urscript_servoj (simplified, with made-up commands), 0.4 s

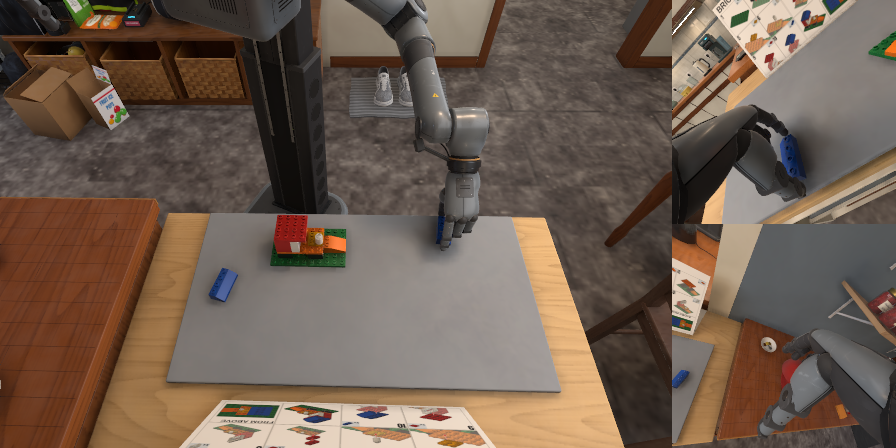R joints 97 40 -50 89 -112 102 -117, 526 43 475, 0 0 -100, 100 0 0, 96, tips 17 -13 122, 29 106 123, 6 107 125, -18 107 121. L joints -47 28 35 114 49 -49 -3, 227 618 33, 1 0 -100, -90 -44 -1, 49, tips 17 -1 124, 28 -91 125, 6 -44 75, -13 -40 67. Torso joints 753. Base. Camera 768 633 743, -51 -27 -81, -45 89 -2
right: servoj([1.6980, 0.7033, -0.8745, 1.5597, -1.9580, 1.7854, -2.0445])
right: rq_move(0)
right: set_thumb([0.017, -0.013, 0.122])
right: set_index([0.029, 0.106, 0.123])
right: set_middle([0.006, 0.107, 0.125])
right: set_ring([-0.018, 0.107, 0.121])
left: servoj([-0.8180, 0.4908, 0.6054, 1.9897, 0.8629, -0.8489, -0.0516])
left: rq_move(124)
left: set_thumb([0.017, -0.001, 0.124])
left: set_index([0.028, -0.091, 0.125])
left: set_middle([0.006, -0.044, 0.075])
left: set_ring([-0.013, -0.040, 0.067])
set_torso([0.753])
set_base([0.000, 0.000, 0.0000])

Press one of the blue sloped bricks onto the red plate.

left: servoj([-0.8188, 0.4900, 0.6055, 1.9906, 0.8623, -0.8479, -0.0523])
left: rq_move(188)
left: set_thumb([0.017, -0.012, 0.124])
left: set_index([0.026, -0.080, 0.125])
set_base([0.000, 0.000, -0.0002])
